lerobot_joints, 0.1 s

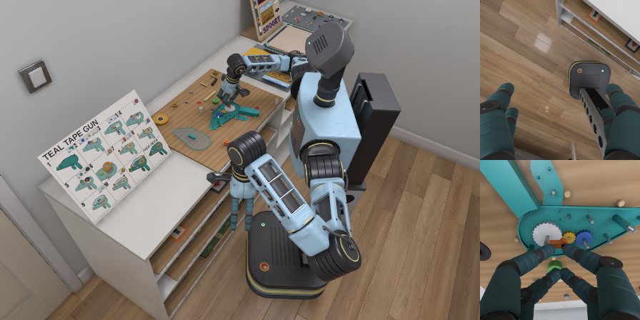R joints -21 66 21 131 -122 98 158, 370 -397 77, 18 -16 -97, 65 76 0, 8, tips 18 -13 130, 19 11 130, -19 6 130, -19 -5 130. L joints 168 85 -131 127 -62 115 -44, 302 330 297, 0 0 -100, 0 -100 0, 112, tips 19 66 131, 19 -66 131, -19 -66 131, -19 66 131. Torso joints 648. Base. Camera 340 848 1064, -3 -66 -75, -100 -2 6
{"right_j1.pos": -21.3, "right_j2.pos": 66.1, "right_j3.pos": 20.9, "right_j4.pos": 131.5, "right_j5.pos": -121.9, "right_j6.pos": 98.2, "right_j7.pos": 158.4, "right_grip.pos": 7, "right_thumb_x.pos": 18.4, "right_thumb_y.pos": -13.4, "right_thumb_z.pos": 129.5, "right_index_x.pos": 18.6, "right_index_y.pos": 11.0, "right_index_z.pos": 129.6, "right_middle_x.pos": -18.6, "right_middle_y.pos": 5.9, "right_middle_z.pos": 130.4, "right_ring_x.pos": -18.6, "right_ring_y.pos": -5.0, "right_ring_z.pos": 130.4, "left_j1.pos": 168.4, "left_j2.pos": 85.1, "left_j3.pos": -131.4, "left_j4.pos": 127.3, "left_j5.pos": -61.6, "left_j6.pos": 115.3, "left_j7.pos": -43.6, "left_grip.pos": 100, "left_thumb_x.pos": 18.6, "left_thumb_y.pos": 66.1, "left_thumb_z.pos": 131.0, "left_index_x.pos": 18.6, "left_index_y.pos": -66.1, "left_index_z.pos": 131.1, "left_middle_x.pos": -18.6, "left_middle_y.pos": -66.1, "left_middle_z.pos": 131.1, "left_ring_x.pos": -18.6, "left_ring_y.pos": 66.1, "left_ring_z.pos": 131.0, "t1.pos": 648.2, "forward.pos": 0.0, "left.pos": 0.0, "turn_left.pos": 0.0}

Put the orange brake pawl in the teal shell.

{"right_j1.pos": -22.8, "right_j2.pos": 64.6, "right_j3.pos": 17.4, "right_j4.pos": 135.0, "right_j5.pos": -125.0, "right_j6.pos": 97.3, "right_j7.pos": 162.9, "right_grip.pos": 0, "right_thumb_x.pos": 18.4, "right_thumb_y.pos": -6.6, "right_thumb_z.pos": 126.7, "right_index_x.pos": 18.6, "right_index_y.pos": 0.4, "right_index_z.pos": 124.8, "right_middle_x.pos": -18.6, "right_middle_y.pos": -8.9, "right_middle_z.pos": 123.3, "right_ring_x.pos": -18.6, "right_ring_y.pos": 9.2, "right_ring_z.pos": 123.0, "left_j1.pos": 168.4, "left_j2.pos": 85.1, "left_j3.pos": -131.4, "left_j4.pos": 127.4, "left_j5.pos": -61.6, "left_j6.pos": 115.2, "left_j7.pos": -43.6, "left_grip.pos": 100, "left_thumb_x.pos": 18.6, "left_thumb_y.pos": 66.1, "left_thumb_z.pos": 131.0, "left_index_x.pos": 18.6, "left_index_y.pos": -66.1, "left_index_z.pos": 131.1, "left_middle_x.pos": -18.6, "left_middle_y.pos": -66.1, "left_middle_z.pos": 131.0, "left_ring_x.pos": -18.6, "left_ring_y.pos": 66.1, "left_ring_z.pos": 131.0, "t1.pos": 648.2, "forward.pos": -0.1, "left.pos": -0.1, "turn_left.pos": 0.0}
